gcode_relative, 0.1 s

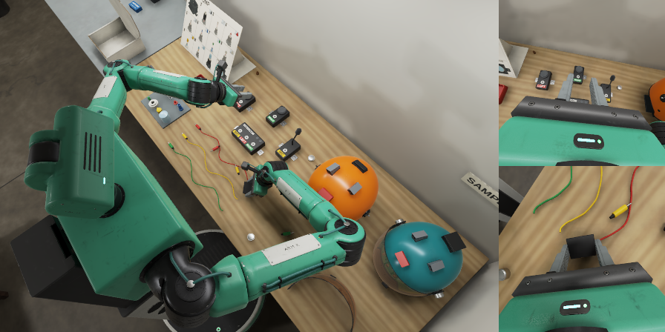R 401 54 25, -38 39 -84, 72 70 0, 50. L 576 249 299, 76 0 -65, 0 -100 0, 33. Base. Camera 202 -427 1205, 20 42 -89, 78 -62 -12

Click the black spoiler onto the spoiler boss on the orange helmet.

T1 G91 G1 X6.5 Y0.0 Z12.8 A-0.9 B-0.4 C-2.8 S39.9
